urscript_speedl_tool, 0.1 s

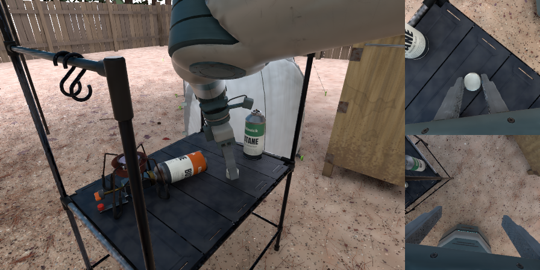R 501 -18 625, 0 100 0, 100 0 6, 128. L 80 399 576, 25 97 3, 11 0 -99, 38. Camera 429, -1 44 90, 100 2 0

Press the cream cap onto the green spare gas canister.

speedl(in_tool([0.000, 0.000, 0.000, 0.00, 0.00, 0.00]), a=5) # right
rq_move(0) # right
speedl(in_tool([0.140, -0.090, -0.143, 0.11, 0.00, -0.33]), a=5) # left
rq_move(254) # left
